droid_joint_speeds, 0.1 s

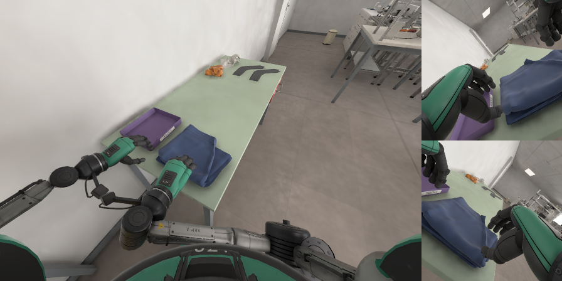R joints 23 -4 -80 106 -51 -112 76, 334 100 964, 47 -14 -87, 83 -27 49, 37, tips 15 21 124, 21 73 125, 4 73 125, -13 73 121, -28 76 109. L joints -36 62 13 125 94 -13 -41, 416 246 960, 46 -31 -84, -69 47 -55, 38, tips 15 -20 125, 21 -73 125, 4 -73 125, -13 -73 121, -28 -76 109. Torso joints 334. Base. Head 0 46. Camera 99 0 1389, 66 0 -75, 0 -100 0

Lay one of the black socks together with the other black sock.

[0.23, -0.02, 0.16, 0.19, 0.41, -0.19, -0.15, 0.62, 0.000, 0.000, 0.000, 0.000, 0.000, 0.000, 0.000, 0.000, 0.000, 0.000, 0.000, 0.000, 0.000, 0.000, 0.000, 0.32, 0.08, 0.02, 0.12, -0.87, -0.48, 1.12, 0.60, 0.000, 0.000, 0.000, 0.000, 0.000, 0.000, 0.000, 0.000, 0.000, 0.000, 0.000, 0.000, 0.000, 0.000, 0.000, -0.003, 0.000, 0.000, 0.00, 0.00, 0.00]
